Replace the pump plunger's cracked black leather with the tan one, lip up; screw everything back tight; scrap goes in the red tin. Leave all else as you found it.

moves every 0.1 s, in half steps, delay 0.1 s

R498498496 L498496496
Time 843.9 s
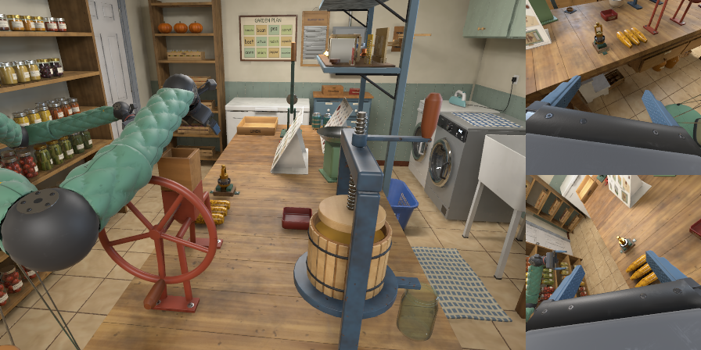C523 R448562514509558581582541461110e422560348 L361608623570551451435519426110e201607626

R498492496 L498492496
R498480496e504488509 L499478497e512484503
R499464497e504470509 L499462497e512466503
R498450496e504456509 L498448496e511454505
R498442496e505456510 L496442495e512454508
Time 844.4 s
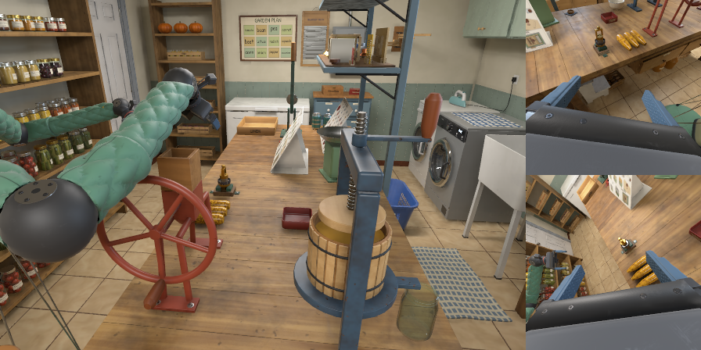C523 R448556514509559581582541461110e422553348 L361602623570551451435519426110e201600626

R498446496e505460510 L497446498e513456506
R499454497e505462510 L498452499e512458503
R499456497e504460509 L499454497e512458503
R499452497e504458509 L499452497e511456505
R498460496e504464509 L498460496e511462502
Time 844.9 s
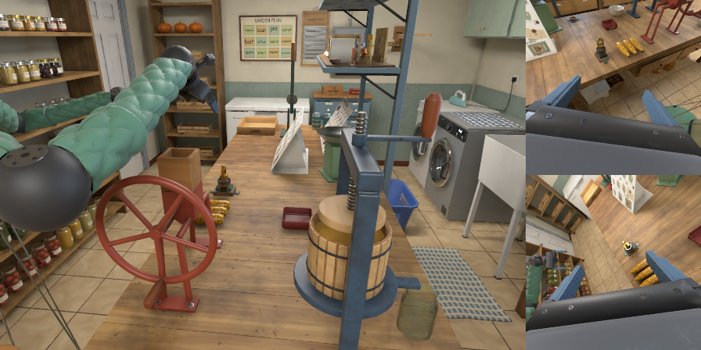C523 R448543514509559581582541461110e422541348 L361589623570551451435519426110e201588627

R498470496e502470508 L498470496e512470500
R498488496
hold
hold
hold
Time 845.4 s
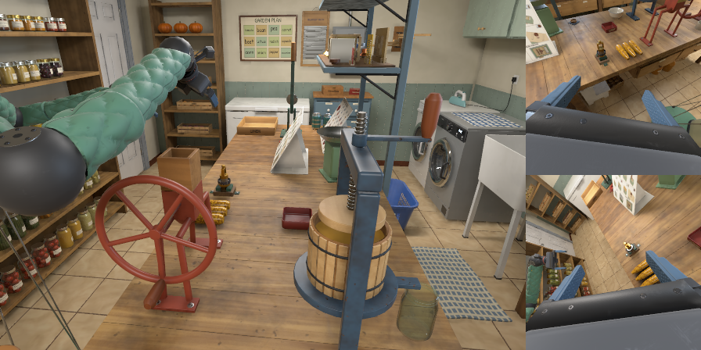C523 R448540514509559581582541461110e422537348 L361586623570551451435519426110e201584626

hold
B500500499
B501502493
B503504483
B505507473
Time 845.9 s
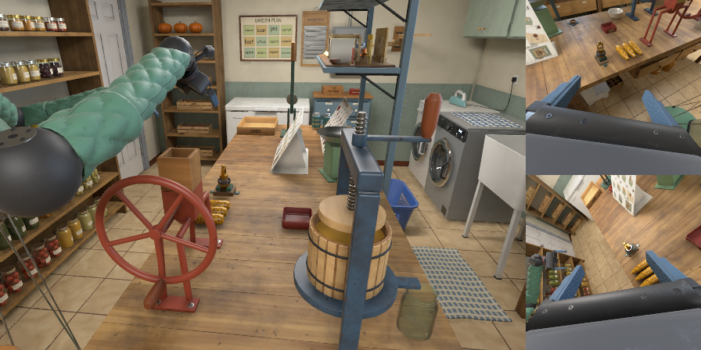C523 R449539511510559580582541460110e421537347 L364586622570551450434519427110e202584627

B506509465
B508511455
B510513446
B511515440
B512516432
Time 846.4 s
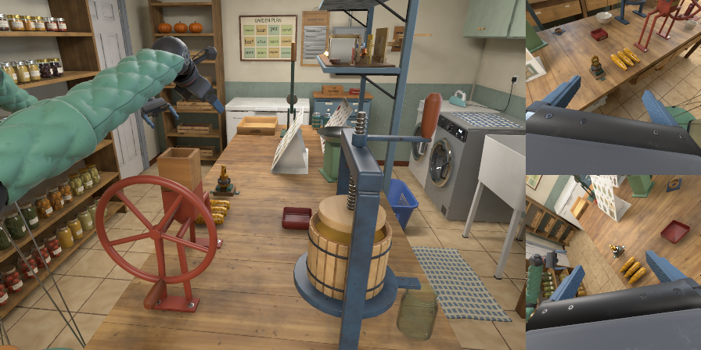C523 R459540484524559577573541445110e400537327 L395586608559551438422518440110e238584643

B513517426
B514518422
B515519420
B515520419
B515520418
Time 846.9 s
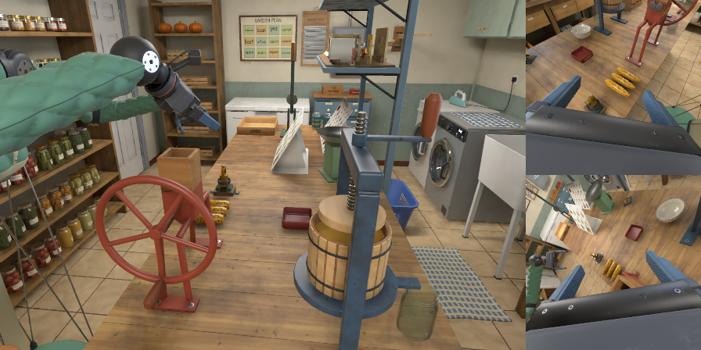C523 R462540442543559568556541429110e370537307 L433586578542551425409519462110e284584652

B515519419
B515519421
B514518424
B513517426
B512515435
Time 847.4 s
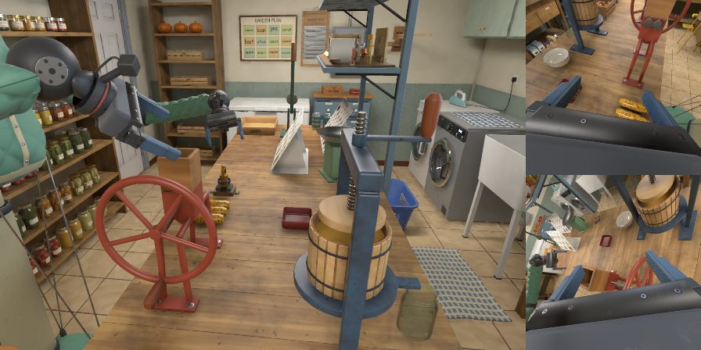C523 R453540392563559551531541415110e317537292 L467586530516551416402518493110e355584645

B511515440
B509513449
B508510457
B506508466
B504506474
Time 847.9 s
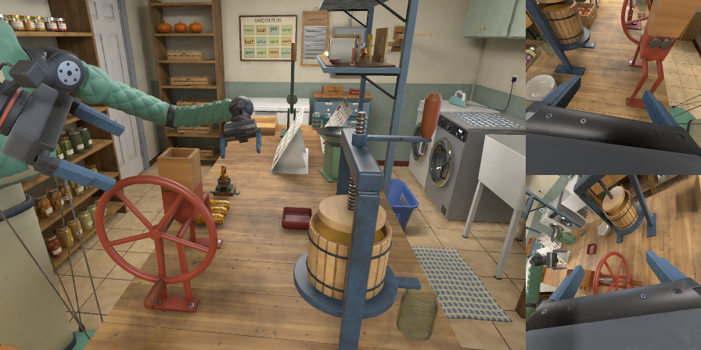C523 R440540366571559539515541410110e289537292 L480586499500551414402518511110e390584633

B503504484
hold
hold
hold
hold
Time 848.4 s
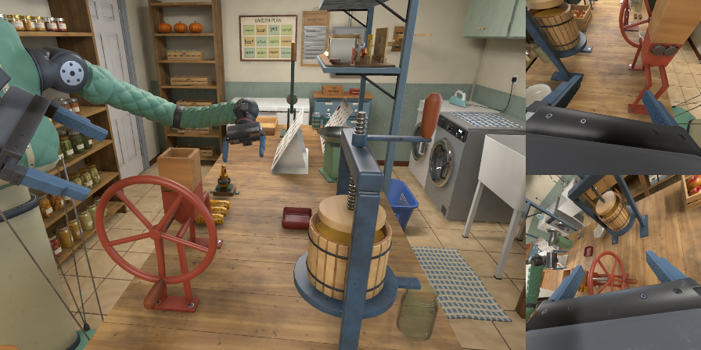C523 R438540362572559537513541410110e285537292 L481586494498551414403519513110e395584630

hold
L496514536515506510460
L494530572531514518460
L494534587538518522460
L493536586538522522460
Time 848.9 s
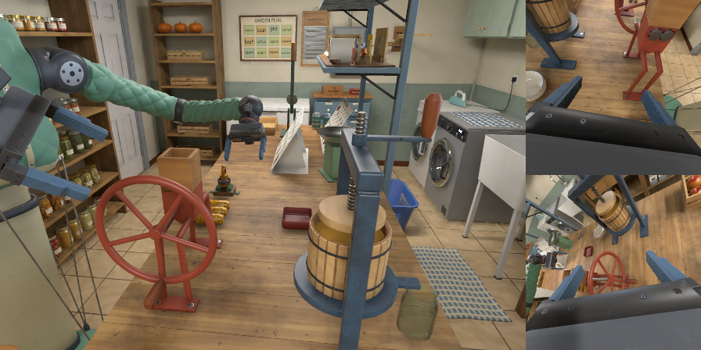C523 R438540362572559537513541410110e285537292 L481591506485565425403505523085e398572635

L491532584536526518473
L489532581534530517500
L487530580531534515500
L486526581527540513500
L482526581522546507500
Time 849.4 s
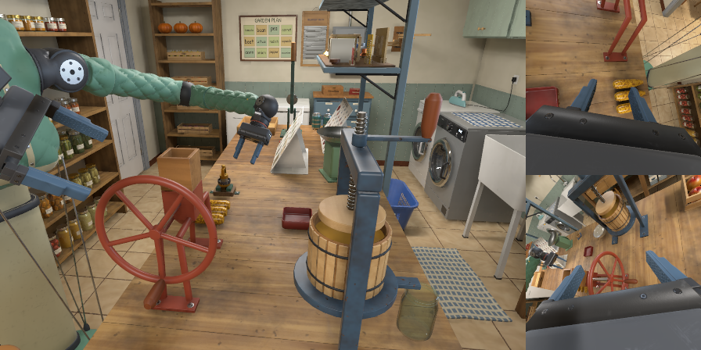C523 R438540362572559537513541410110e285537292 L479600527457578454414481548058e406556636

L478528583517554504500
L468530587510564495500
L463528588503568488500
L466520571500554486500
L472512551498538485500e496434517
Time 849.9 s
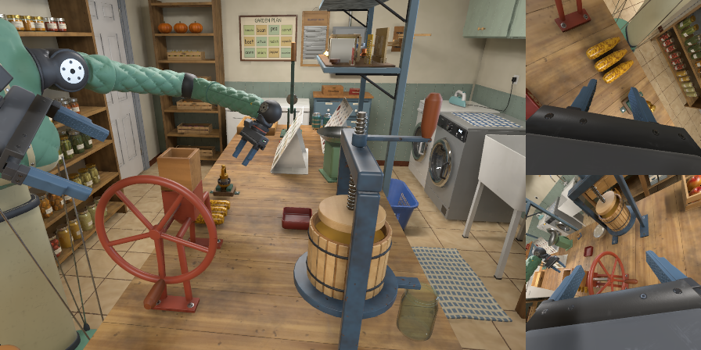C523 R438540362572559537513541410110e285537292 L472608548447583486448481583058e407544639

L476504537497528486500e508396510
L479504536497526486500e514374500
L480504535497524486500
L478506538495526482500e500406493
L471508548494530480500e489404495
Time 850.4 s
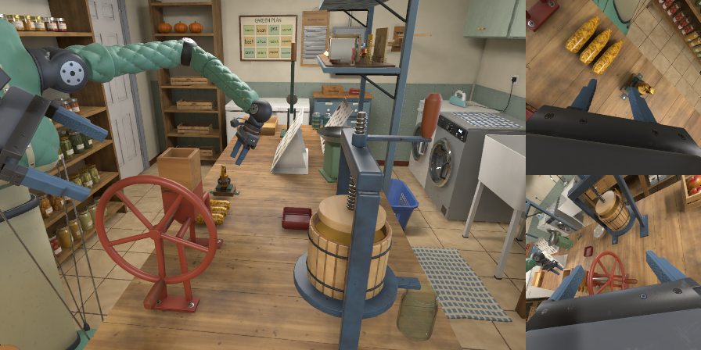C523 R438540361572559537513541410110e285537292 L468611557456590495468489594058e409506638

L467508555493534474500e479404496
L462512559493534470500e474404493
L457514570495536463500e463392491
L456512576495536459500
L455512581496536455500
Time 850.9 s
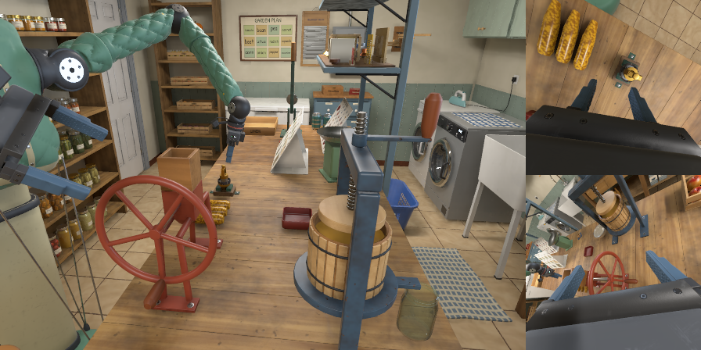C523 R438539362572559537513541410110e285537292 L459615572480598500495499600058e402479636

L463508564497526465500
L480502532499512483500
hold
L500498500
hold
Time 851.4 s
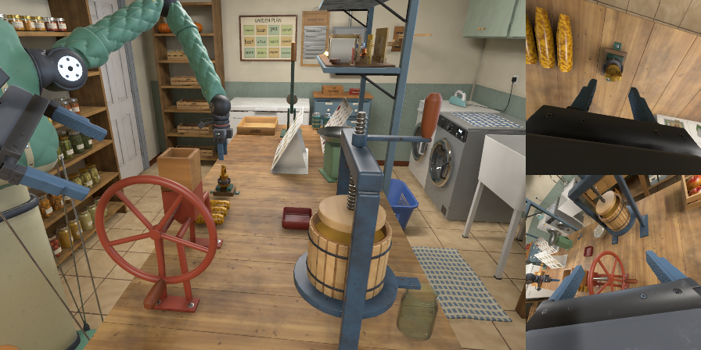C523 R438540362572559537513541410110e285537292 L454617582500600500510500599058e393463634

hold
hold
L492492497
L493490496
hold
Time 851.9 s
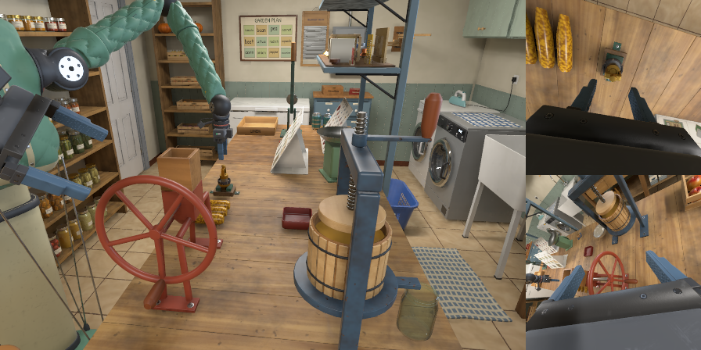C523 R438540362572559537513541410110e285537292 L453616582500600500510500599058e392462634

hold
hold
hold
L496534500498512499500
L494572498498522499500
